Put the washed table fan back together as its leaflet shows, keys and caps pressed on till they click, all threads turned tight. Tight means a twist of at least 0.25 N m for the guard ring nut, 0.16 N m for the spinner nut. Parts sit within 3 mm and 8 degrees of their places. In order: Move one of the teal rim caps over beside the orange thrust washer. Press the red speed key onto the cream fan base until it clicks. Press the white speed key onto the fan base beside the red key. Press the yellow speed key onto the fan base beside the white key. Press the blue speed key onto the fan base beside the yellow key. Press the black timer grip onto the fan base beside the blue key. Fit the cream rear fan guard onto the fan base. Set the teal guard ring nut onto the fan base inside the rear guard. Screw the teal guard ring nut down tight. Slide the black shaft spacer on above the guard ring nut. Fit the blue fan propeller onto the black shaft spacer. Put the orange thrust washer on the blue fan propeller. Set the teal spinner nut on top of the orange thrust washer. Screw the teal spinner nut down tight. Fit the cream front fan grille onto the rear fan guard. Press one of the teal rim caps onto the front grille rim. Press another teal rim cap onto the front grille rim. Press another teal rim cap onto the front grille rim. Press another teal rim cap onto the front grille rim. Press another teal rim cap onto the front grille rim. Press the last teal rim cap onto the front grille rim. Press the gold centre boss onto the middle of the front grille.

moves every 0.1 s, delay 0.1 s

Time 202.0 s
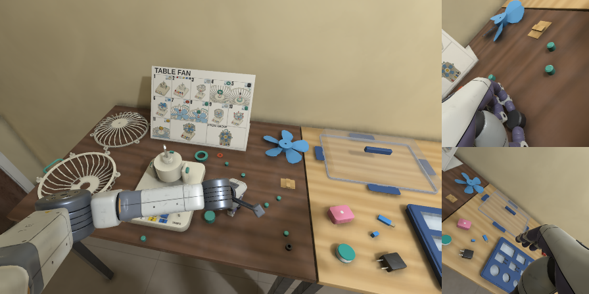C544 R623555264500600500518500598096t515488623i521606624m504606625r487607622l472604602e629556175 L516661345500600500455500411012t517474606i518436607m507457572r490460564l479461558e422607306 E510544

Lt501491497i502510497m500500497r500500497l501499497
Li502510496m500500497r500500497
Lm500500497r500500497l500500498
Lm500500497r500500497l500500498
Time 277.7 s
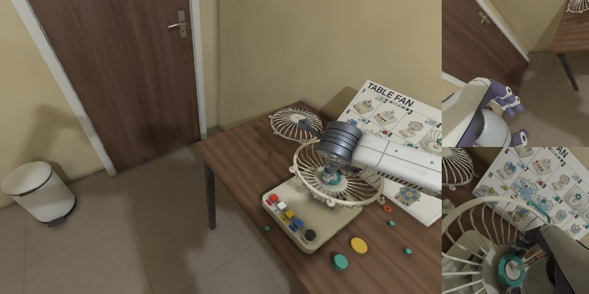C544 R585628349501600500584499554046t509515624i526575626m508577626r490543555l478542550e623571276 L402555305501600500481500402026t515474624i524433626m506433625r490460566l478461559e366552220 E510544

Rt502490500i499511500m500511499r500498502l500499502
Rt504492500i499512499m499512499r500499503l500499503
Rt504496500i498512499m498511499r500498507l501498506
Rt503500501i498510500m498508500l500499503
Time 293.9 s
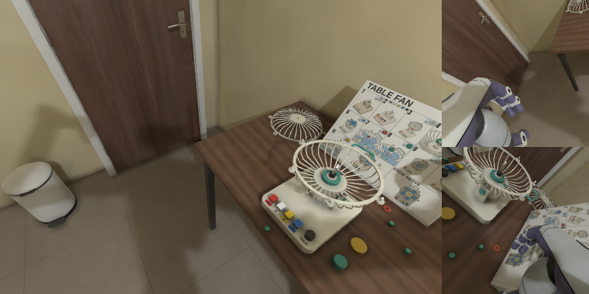C544 R660617314500600501442499582068t515505624i524588625m506588625r490540566l478540559e643558223 L402555305501600500481500402026t515474624i524433626m506433625r490460566l478461559e366552220 E510544

R556514475500521499500
R554516476500522500500
R554520476500523500500
R551525478500523500500
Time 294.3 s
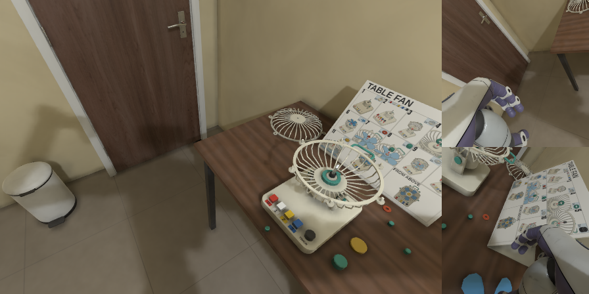C544 R681623305500600501467499595068t515505624i524588625m506588625r490540566l478540559e643559220 L402555305501600500481500402026t515474624i524433626m506433625r490460566l478461559e366552220 E510544

R541536482500522499500
R528545488500519499500e501505507
R515547494500516499500
R506539498500512499500
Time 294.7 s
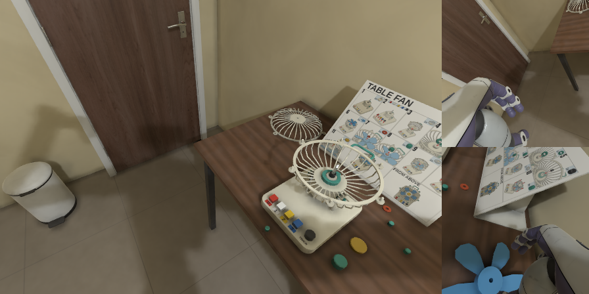C544 R692636299500600500490500600068t515505624i524588625m506588625r490540566l478540559e643561221 L402555305501600500481500402026t515474624i524433626m506433625r490460566l478461559e366552220 E510544

R500526500500507500500
R499511500500503500500
R500502500
hold
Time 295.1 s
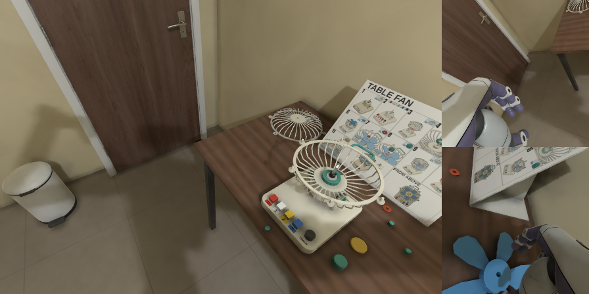C544 R693644299500600500499500600068t515505624i524588625m506588625r490540566l478540559e643562223 L402555305501600500481500402026t515474624i524433626m506433625r490460566l478461559e366552220 E510544

hold
R499507498
R498514497499501500500
R498519497
R499518499
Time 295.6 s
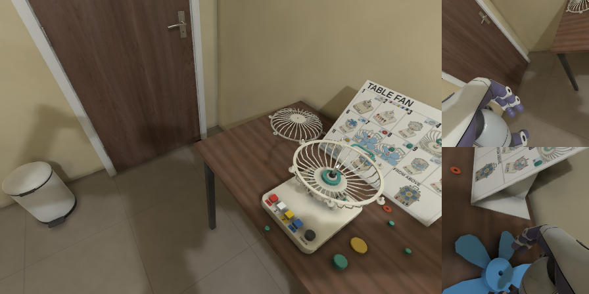C544 R693646298500600500500500600068t515505624i524588625m506588625r490540566l478540559e643563223 L402555305501600500481500402026t515474624i524433626m506433625r490460566l478461559e366552220 E510544

R499518500
R499516500
R500511500
hold
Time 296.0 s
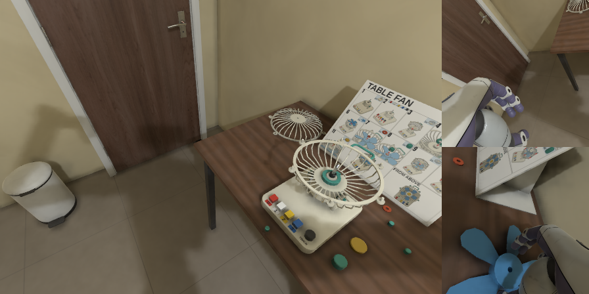C544 R692654298500600499500501600068t515505624i524588625m506588625r490540566l478540559e643566226 L402555305501600500481500402026t515474624i524433626m506433625r490460566l478461559e366552220 E510544

hold
Rt500506500i500495500m500495500
hold
Rt500506500i500494500m500495500
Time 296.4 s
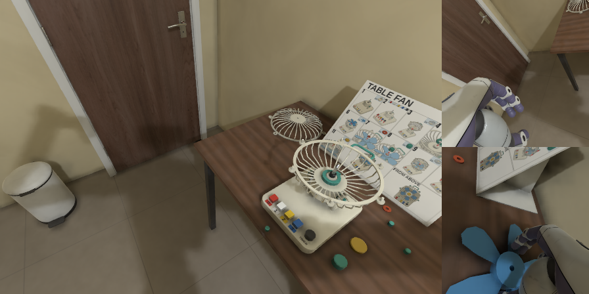C544 R693654298500600500500500600067t515506624i524588625m506587625r490540566l478540559e643566226 L402555305501600500481500402026t515474624i524433626m506433625r490460566l478461559e366552220 E510544

Rt500505500i500495500m500495500
Rt500504500i500494500m500495500
Rt500504500i500495500m500495500
Rt500499500i500495500m500495500
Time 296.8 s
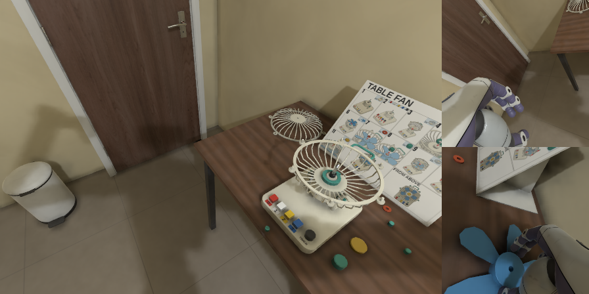C544 R693654298500600500500500600054t515513624i524583625m506580625r490540566l478540559e643566226 L402555305501600500481500402026t515474624i524433626m506433625r490460566l478461559e366552220 E510544

Ri500495500m500495500
Ri500495500m500501500
R500501500i500495500m500502500
Ri500495500
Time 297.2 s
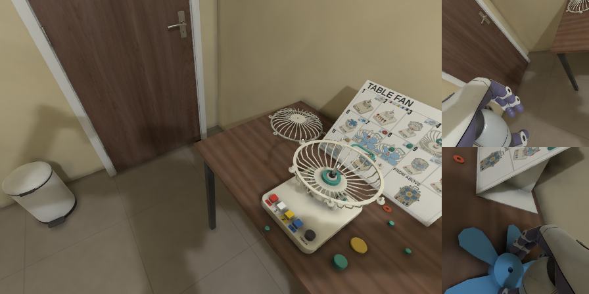C544 R693654298500600500500500600052t515511624i524578625m506577626r490540566l478540559e643566226 L402555305501600500481500402026t515474624i524433626m506433625r490460566l478461559e366552220 E510544

Ri500495500
Ri500495500
Rt500502500i500499500m500499500
Rt501509500i500498500m500496499r500500499
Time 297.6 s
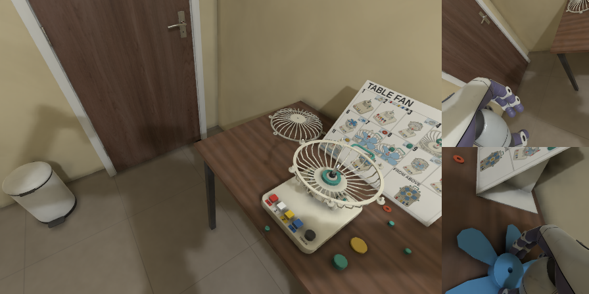C544 R693654298500600500500500600051t515511624i524575625m506579626r490540566l478540559e643566226 L402555305501600500481500402026t515474624i524433626m506433625r490460566l478461559e366552220 E510544

Rt501514499i500495499m500494498r500500497l501500498
Rt501516498i499493499m500493498
Rr500500497l501501497
Rt501515498i499491499m500493499r500500497
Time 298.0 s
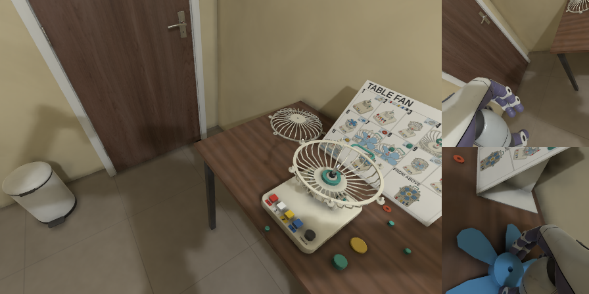C544 R693654298500600500500500600047t515514624i524575625m507576625r490540564l479540557e643566226 L402555305501600500481500402026t515474624i524433626m506433625r490460566l478461559e366552220 E510544

Rl500500498
Rr500500497l500500498
hold
R500496500r500500497l500501498
R500486500
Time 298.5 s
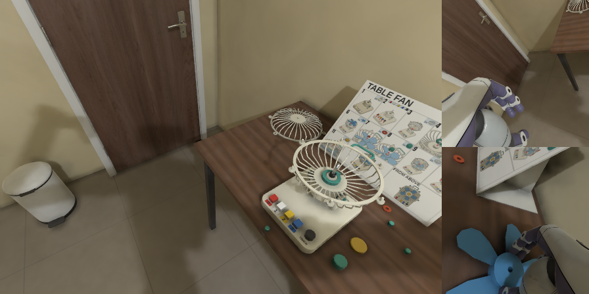C544 R693654298500600500500500600047t515513624i524575626m507576625r491540560l479540554e643566226 L402555305501600500481500402026t515474624i524433626m506433625r490460566l478461559e366552220 E510544

R500471501r499501498l500501498
R500457501500501500500
R500446500
R500441499500502500500r500501499l500500499
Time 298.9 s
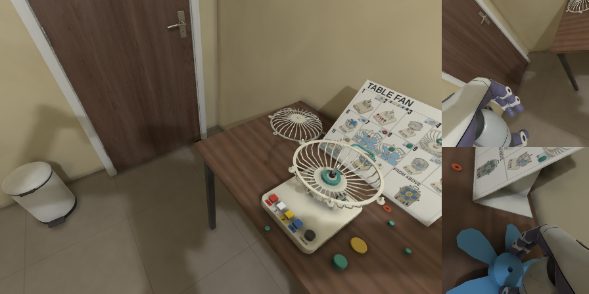C544 R692643298500600499501501600047t515513624i524575626m507576625r490541557l478542552e643561219 L402555305501600500481500402026t515474624i524433626m506433625r490460566l478461559e366552220 E510544

R499439500
R497439501500502500500
R491441504r500501499
R482444508500502500500
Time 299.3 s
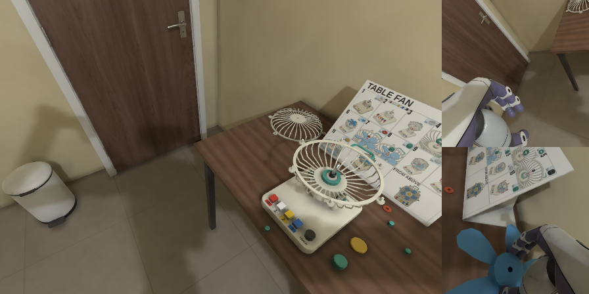C544 R692620298501600500503500600047t515513624i524575626m507576625r490542557l478541551e643557212 L402555305501600500481500402026t515474624i524433626m506433625r490460566l478461559e366552220 E510544

R471450514500502501500
R462459518500502501500
R454472522500502500500
R449482524500502500500
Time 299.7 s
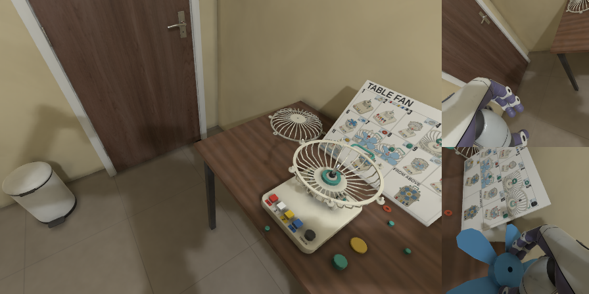C544 R681602303500600500505500600047t515513624i524575626m507576625r490542556l478541551e642555208 L402555305501600500481500402026t515474624i524433626m506433625r490460566l478461559e366552220 E510544

R446491525
R444496526500501501500
R444499526500501501500
R444499527500502500500
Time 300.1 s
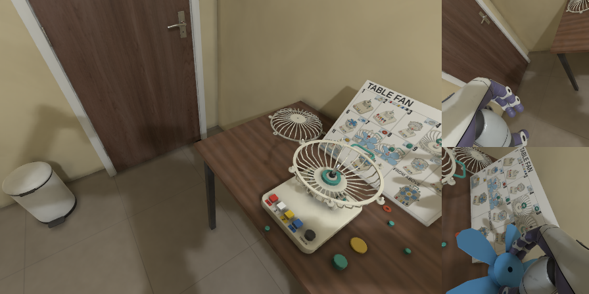C544 R663599312501600500507500600047t515513624i524575626m507576625r490542556l478541551e642555209 L402555305501600500481500402026t515474624i524433626m506433625r490460566l478461559e366552220 E510544

R444500526
R443500526500502500500
R444500526
R443499527501501501500e501500531
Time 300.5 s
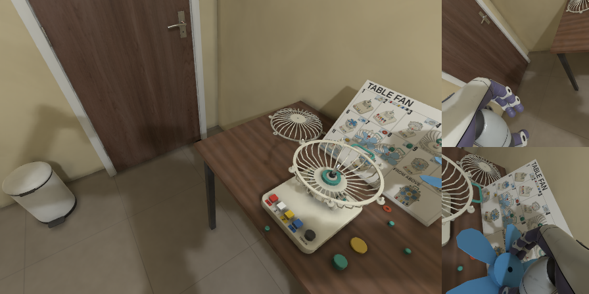C544 R640599323501600500510500600047t515513624i524575626m507576625r490542556l478541551e643556218 L402555305501600500481500402026t515474624i524433626m506433625r490460566l478461559e366552220 E510544

R445500526500501501500t502515498r500501500e500499534 Le501500499
R444500526500502500500e499499538
R444500526e496501542
R444500526500502500500e494500545
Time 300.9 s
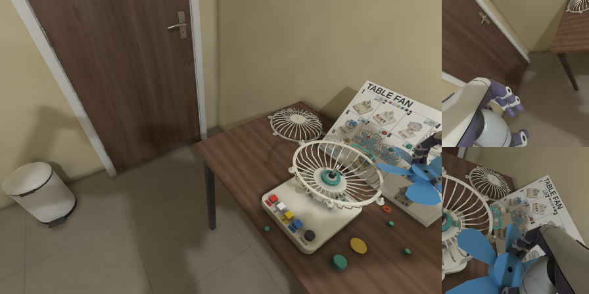C544 R619599333501600500512500599047t515513624i524575626m507576625r490543556l478541551e643556232 L402555305501600500481500402026t515474624i524433626m506433625r490460566l478461559e366552220 E510544

R444500526
R444501525500502500500
R445503525
R448506524
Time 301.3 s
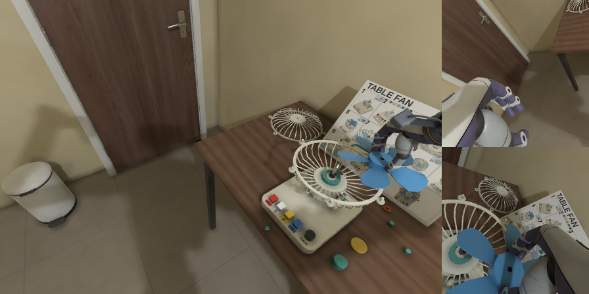C544 R601599341500600500514500599047t515513624i524575626m507576625r490543556l478541551e640556246 L402555305501600500481500402026t515474624i524433626m506433625r490460566l478461559e366552220 E510544

R460511519501501500500
R478517511
R493518503e497503506
R500512499
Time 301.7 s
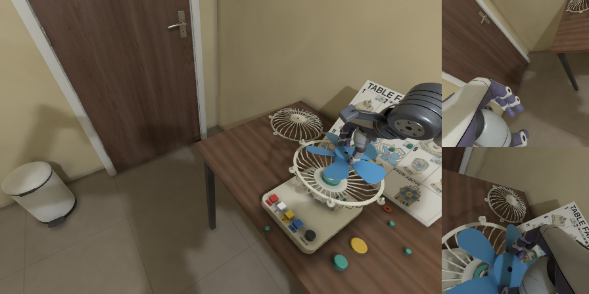C544 R585604349501600500515500599047t515513624i524575626m507576625r490543556l478541551e635559260 L402555305501600500481500402026t515474624i524433626m506433625r490460566l478461559e366552220 E510544

hold
hold
hold
R501503501500502500500
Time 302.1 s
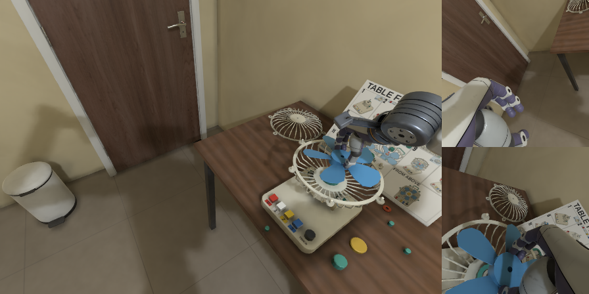C544 R585606349501600501515499599047t515513624i524575626m507576625r490543556l478541551e635558260 L402555305501600500481500402026t515474624i524433626m506433625r490460566l478461559e366552220 E510544

R502506502500504500500
R501508502
R500507501
R500504500
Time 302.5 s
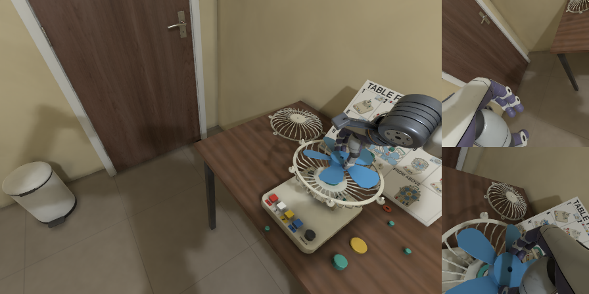C544 R585608349501600500518499598047t515513624i524575626m507576625r490543556l478541551e634559260 L402555305501600500481500402026t515474624i524433626m506433625r490460566l478461559e366552220 E510544

R500502500
hold
hold
hold
R500507500
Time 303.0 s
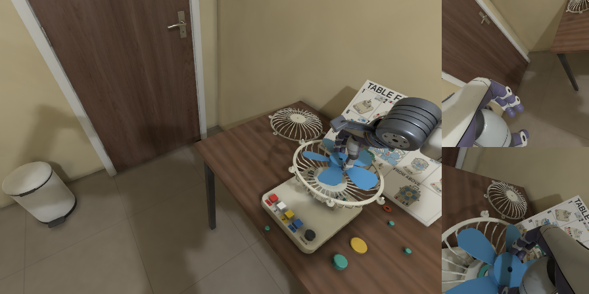C544 R585609349501600500519499598047t515513624i524575626m507576625r490543556l478541551e634560260 L402555305501600500481500402026t515474624i524433626m506433625r490460566l478461559e366552220 E510544

R500514500
R500519500
R500519500
R500516500
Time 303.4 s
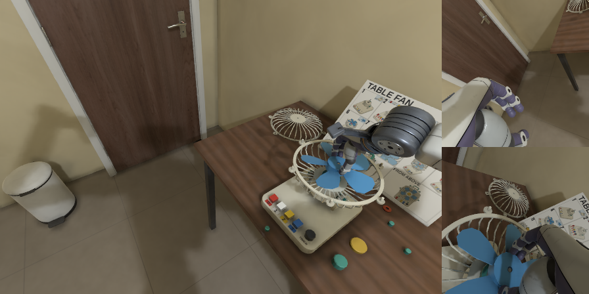C544 R585614349501600500519499598047t515513624i524575626m507576625r490543556l478541551e634561260 L402555305501600500481500402026t515474624i524433626m506433625r490460566l478461559e366552220 E510544

R500512500
R500506500
hold
hold
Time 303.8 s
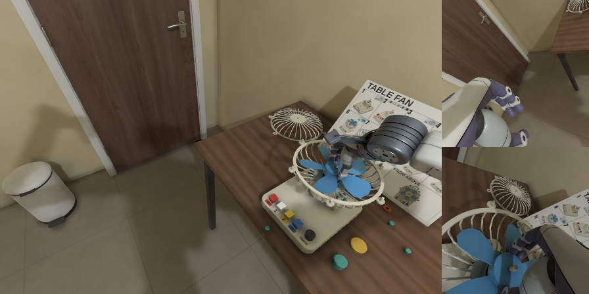C544 R585618349501600501519499598047t515513624i524575626m507576625r490543556l478541551e634564260 L402555305501600500481500402026t515474624i524433626m506433625r490460566l478461559e366552220 E510544

hold
hold
Rt500512499i499493499m500495499
Rt500505500i500497500m500498500
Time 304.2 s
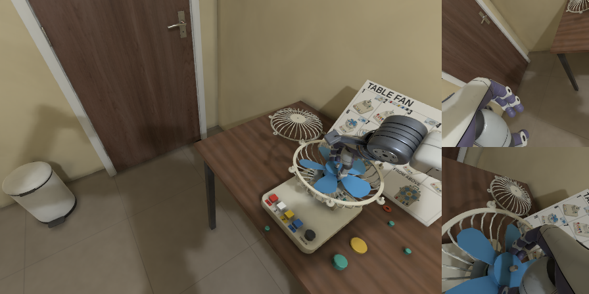C544 R585618349501600501519499598047t515513624i524575626m507576625r490543556l478541551e634564260 L402555305501600500481500402026t515474624i524433626m506433625r490460566l478461559e366552220 E510544

Rt500499500i500501500m500501500
R500501500t500497500i500503500m500503500
Rt500495500i500505500m500505500
Rt500490500i500514500m500512500r500500503l500499503
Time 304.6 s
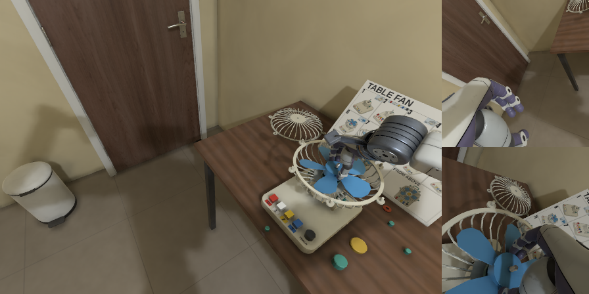C544 R585618349501600501519499598053t515510624i524578626m507579625r490543556l478541551e634564260 L402555305501600500481500402026t515474624i524433626m506433625r490460566l478461559e366552220 E510544

Rt500492500i500515499m500510500r500499504
Rt500496500r500496505l501497504
Rt500501500i500501500r500498505l501499504
Rt500504500m500499500r500499506l501499505
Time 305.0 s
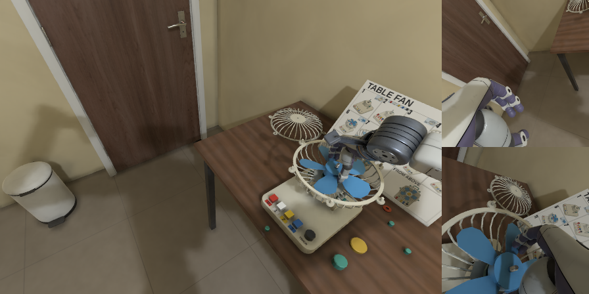C544 R585618349501600501519499598072t515503624i524592625m507589625r490540561l478539555e634564260 L402555305501600500481500402026t515474624i524433626m506433625r490460566l478461559e366552220 E510544

Rt501508500i500495500m499496499r500501503l500500502
Rt500502500i500499500m500499500r500500502l500500502
Rt500506500i500497500m500498500r500500499l500501500
Rt500505500i500496500m500498500r500500497l501501498
R500497500t500502500i500497500m500499500
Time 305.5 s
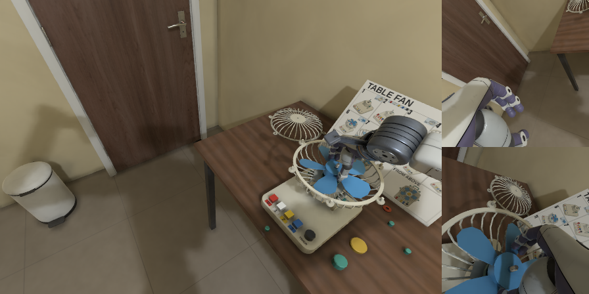C544 R585618349501600501519499598062t515510625i524588626m507586625r490540565l479539559e634564260 L402555305501600500481500402026t515474624i524433626m506433625r490460566l478461559e366552220 E510544

R500491500t500502500i500498500m500497500r500500497l500500498
R500486500t500494500i500503500m500503500r500500502l500500502
R500483500m500504500r500500504l500500502
R500486500
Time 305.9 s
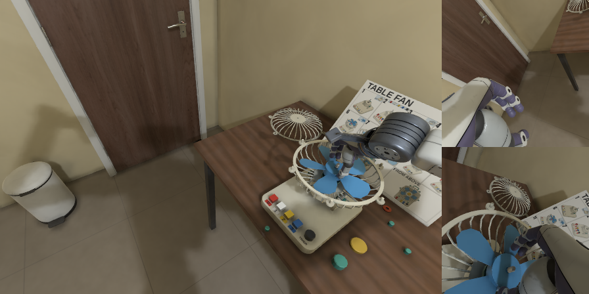C544 R585615349501600500519499598062t515509625i524586626m506586625r490540563l479540558e634562260 L402555305501600500481500402026t515474624i524433626m506433625r490460566l478461559e366552220 E510544

Rl500500501
Rl500499501
hold
R500500500
hold
